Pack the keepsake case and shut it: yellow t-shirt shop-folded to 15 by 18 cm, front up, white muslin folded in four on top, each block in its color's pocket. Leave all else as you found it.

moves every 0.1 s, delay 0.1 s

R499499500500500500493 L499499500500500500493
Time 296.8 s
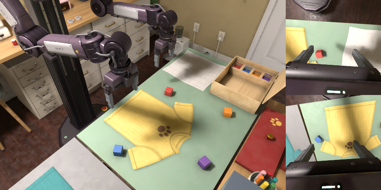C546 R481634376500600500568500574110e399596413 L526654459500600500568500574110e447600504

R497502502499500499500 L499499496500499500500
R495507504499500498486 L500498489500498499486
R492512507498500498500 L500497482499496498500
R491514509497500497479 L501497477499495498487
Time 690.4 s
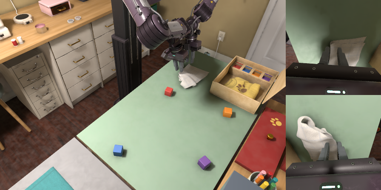C546 R549678471524597496428521566022e507584406 L567678490506597476572479434022e614576553

R497489502 L497490502
R498490501500499500506 L498492501500500500506
R499492499500498500500 L500493500500499500500
R499493497499497500508 L501494499500497501508
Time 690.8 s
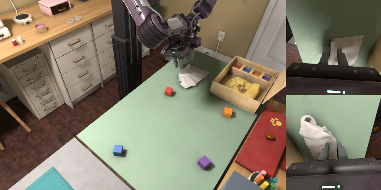C546 R549674471524597496427521565022e507583406 L566674490506597476572479434022e614574554

R499493495499495501500 L502495499500495501500
R499492494498493502500e504489496 L503495499501492502500e501497497
R499492492498491502500e503488496 L503496498501491502500
R500493491498490502500e501488494 L505496497501490502500
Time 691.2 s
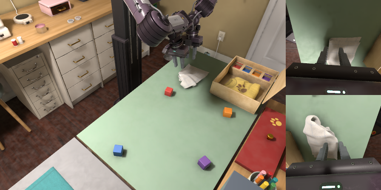C546 R549671469523597496421521558030e507580404 L568672489506597477579481441030e615573554

R500494489497489502500 L505496497502488502500
R500494488497488502500 L506495496502486502500
R500494488497487502500 L506496496501486503500
R500494488497486503500 L506497495501486503500
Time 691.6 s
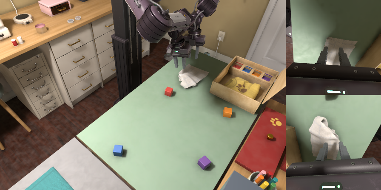C546 R549668464520598496412520543030e507575402 L571670488507598480589485457030e615574552

R501494487496485503500 L506497495502485503500
R501494486496485503500 L506497495502485503500
R501495487497485502500 L507497495501485502500
R502496487497486502500 L506497495501485502500
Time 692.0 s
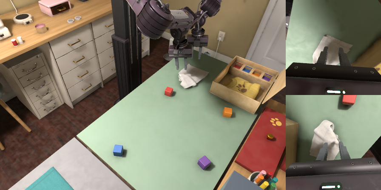C546 R550666458517598495404518521030e507570400 L574669485506599484597491478030e614575551

R502496488497486502500 L506498495501485503500e500499494
R503496488497487502500e502487497 L506498496501486502500
R503496489498488502500 L506498496501487502500
R504496489498488502500 L506499495501487502500
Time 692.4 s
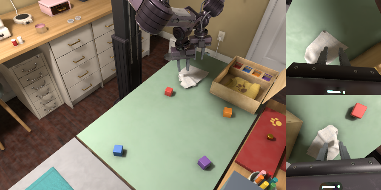C546 R551664452515599494401515499030e506565398 L577669483506599487600494500030e614575549

R505497489498488502500 L505500494501488501500
R505498489498487502500 L504501494501488501500
R506498488498487502500 L504502493500487501500
R507498487498487502500 L504503492500486501500
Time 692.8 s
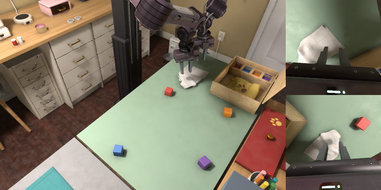C546 R554663447513599494403511480030e506561397 L579669480505599489598497519030e614576547

R508498487498486502500 L503503492501485501500
R509497487498485502500 L503503490501485501500
R509497487498485502500 L504504490500486501500
R509498487498486501500 L503504490500486501500
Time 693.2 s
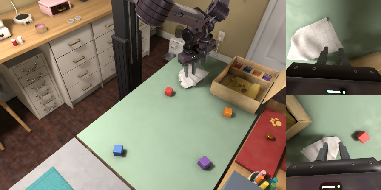C546 R558663441511599494409507459030e506558397 L581671476506599492591498540030e612578543

R509498487498487501500 L503504490500486501500e496503488
R508498487498487502500 L502504490500487501500e497502488
R508498488498487502500 L502504491500487501500
R508498489499489502500 L501504491500488501500
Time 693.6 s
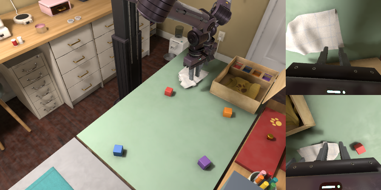C546 R562662435509599493419504441030e507555397 L583673471506600493581499558030e611580539

R507498490499490501500 L502503492500489501500
R506498492499491501500 L501503493501491501500
R505498493499493501500e506494503 L500503495501493500500
R504499495499495500500 L500502497500495500500
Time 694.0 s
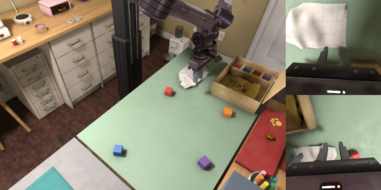C546 R565662430508599493429501430030e509553397 L583675468505600495571500570030e609582536

R502499497499496500500 L500501498500496500500
R501499499 L500500499
hold
R499499501500500500500
